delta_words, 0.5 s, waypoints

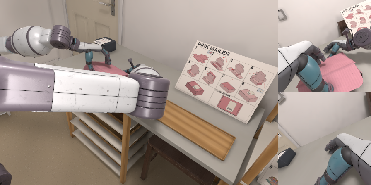R -1 605 1032, -58 48 66, 76 0 65, 112, tips 21 -8 153, 30 124 155, 5 124 155. L -163 518 897, 33 94 2, -65 24 -72, 80, tips 21 -7 153, 30 -109 155, 5 -106 154. Base. Camera 641, 5 60 80, 100 -9 0

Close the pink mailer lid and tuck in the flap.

R left 7 near 2 ccw 1 open 1t500500500m500500500 L down 4 away 1 tipnear 1 tipright 3 close 19t500496500i500514500m500513500 B500500500
